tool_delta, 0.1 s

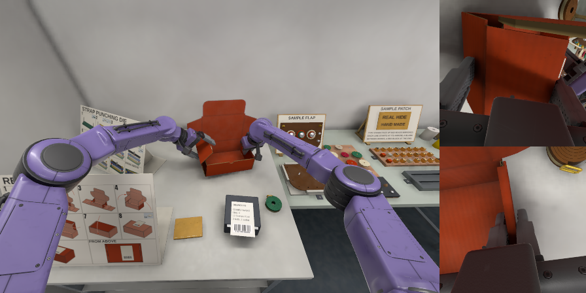R 135 577 602, -12 92 37, 96 2 28, 14. L -69 517 551, 64 72 25, 71 -68 16, 94. Base. Head -2 42. Camera 629, 0 67 74, 100 0 0

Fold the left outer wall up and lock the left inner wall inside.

R499496504498502498493 L500505507489492496500 B500500500
